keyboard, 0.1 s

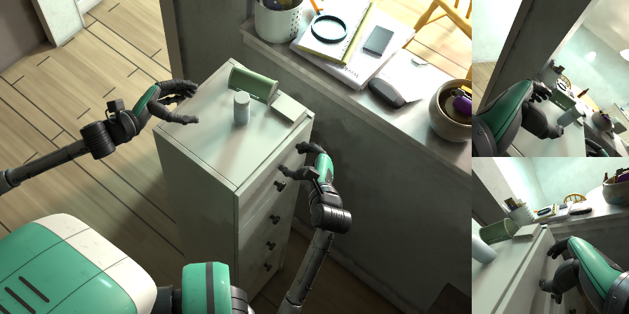R 128 1127 635, -64 53 56, 66 0 75, 52, tips 15 13 124, 23 80 125, 6 80 126, -10 40 66, -21 39 59. L -101 994 700, 96 27 7, 7 0 -100, 69, tips 15 -5 124, 21 -88 126, 3 -89 125, -13 -89 121, -28 -91 109. Camera 1274, 0 87 49, 100 0 0

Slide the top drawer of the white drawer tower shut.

R> d1 s1 x1 index 1 0 0 L> a1 x1
